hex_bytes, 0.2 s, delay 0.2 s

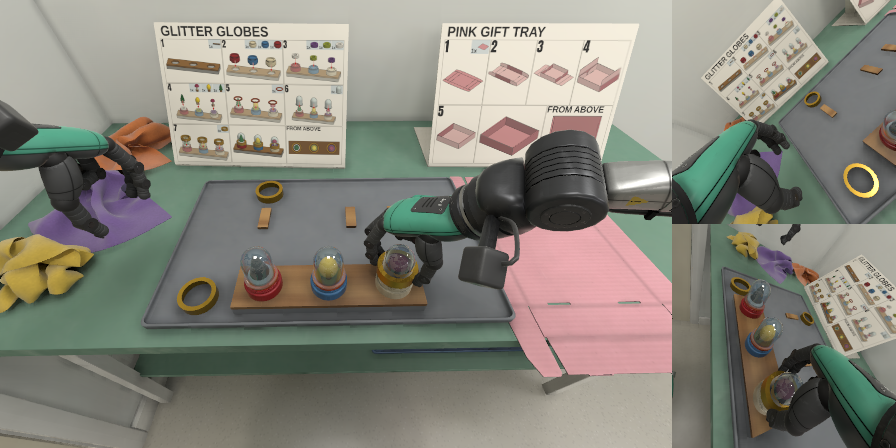R 89 338 229, -1 100 -2, -78 0 63, 50, tips 15 14 124, 24 79 126, 6 80 125, -10 42 56, -22 41 51. L -281 253 262, 0 100 0, -16 0 -99, 55, tips 15 -11 124, 24 -82 126, 6 -81 125, -10 -40 66, -21 -39 60. Base. Head 0 35. Camera 417, 0 74 68, 100 0 0

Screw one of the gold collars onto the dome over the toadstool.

8087F8810800800800A208008008008008008008008008008008008008008008008008008008008008006C7800800800800800800800800800800800800800800800800800800800800
